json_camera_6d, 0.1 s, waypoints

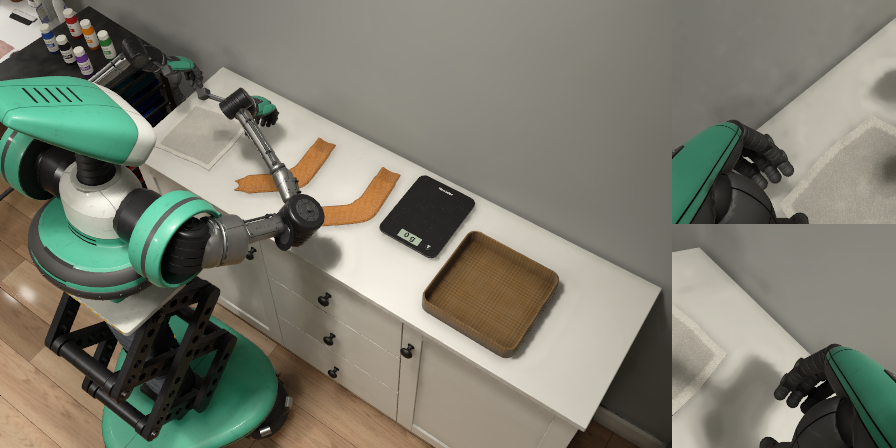R -217 -259 1935, -3 57 82, 38 -75 54, 36, tips 15 20 124, 21 71 125, 4 72 125, -12 72 122, -27 74 109. L -410 -371 2028, 10 64 76, -69 60 -41, 36, tips 15 -20 124, 21 -71 125, 4 -72 125, -12 -72 122, -27 -75 109. Base. Camera 2328, -5 -58 -82
{"right": {"position": [-0.217, -0.259, 1.935], "rotation": [-0.924, -0.329, 0.195, 0.381, -0.754, 0.535], "gripper": 0.036, "thumb": [0.015, 0.020, 0.124], "index": [0.021, 0.071, 0.125], "middle": [0.004, 0.072, 0.125], "ring": [-0.012, 0.072, 0.122], "little": [-0.027, 0.074, 0.109]}, "left": {"position": [-0.410, -0.371, 2.028], "rotation": [0.714, 0.487, -0.503, -0.692, 0.596, -0.407], "gripper": 0.036, "thumb": [0.015, -0.020, 0.124], "index": [0.021, -0.071, 0.125], "middle": [0.004, -0.072, 0.125], "ring": [-0.012, -0.072, 0.122], "little": [-0.027, -0.075, 0.109]}, "base": [0.000, 0.000, 0.000]}

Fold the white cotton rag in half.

{"right": {"position": [-0.235, -0.276, 1.959], "rotation": [-0.933, -0.316, 0.173, 0.359, -0.763, 0.538], "gripper": 0.031, "thumb": [0.015, 0.025, 0.124], "index": [0.021, 0.069, 0.125], "middle": [0.004, 0.071, 0.124], "ring": [-0.012, 0.073, 0.122], "little": [-0.027, 0.074, 0.109]}, "left": {"position": [-0.408, -0.372, 2.049], "rotation": [0.703, 0.490, -0.515, -0.703, 0.588, -0.401], "gripper": 0.033, "thumb": [0.015, -0.024, 0.124], "index": [0.021, -0.069, 0.125], "middle": [0.004, -0.071, 0.124], "ring": [-0.012, -0.073, 0.122], "little": [-0.028, -0.074, 0.109]}, "base": [0.000, 0.000, -0.001]}
